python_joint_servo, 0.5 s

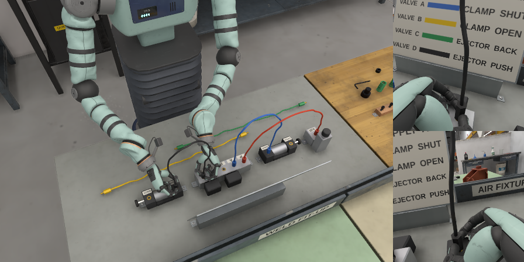R joints 24 20 -22 78 33 -31 74, 582 -127 45, 31 73 -61, 91 -41 -3, 2, tips 17 29 90, 15 50 92, 6 38 53. L joints 36 4 -41 66 -13 -48 138, 583 -38 43, 44 -65 -62, -81 -59 4, 3, tips 16 -27 90, 16 -48 92, 6 -38 52. Torso joints 246. Base. Camera 1046 -221 969, -57 20 -80, 37 93 -2
right.servo_j([0.411, 0.346, -0.379, 1.369, 0.577, -0.542, 1.286])
right.gripper.move(0.002)
right.move_thumb(0.017, 0.029, 0.090)
right.move_index(0.015, 0.050, 0.092)
right.move_middle(0.006, 0.038, 0.053)
left.servo_j([0.621, 0.062, -0.716, 1.159, -0.232, -0.833, 2.400])
left.gripper.move(0.003)
left.move_thumb(0.016, -0.027, 0.090)
left.move_index(0.016, -0.048, 0.092)
left.move_middle(0.006, -0.038, 0.052)
torso.move(0.246)
base.move(0.000, 0.000, 0.000)

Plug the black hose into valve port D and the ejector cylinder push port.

right.servo_j([0.408, 0.359, -0.379, 1.377, 0.592, -0.548, 1.286])
right.gripper.move(0.006)
right.move_thumb(0.017, 0.026, 0.090)
right.move_index(0.015, 0.052, 0.092)
left.servo_j([0.607, 0.076, -0.714, 1.186, -0.221, -0.838, 2.388])
left.gripper.move(0.007)
left.move_thumb(0.015, -0.024, 0.090)
left.move_index(0.016, -0.051, 0.092)
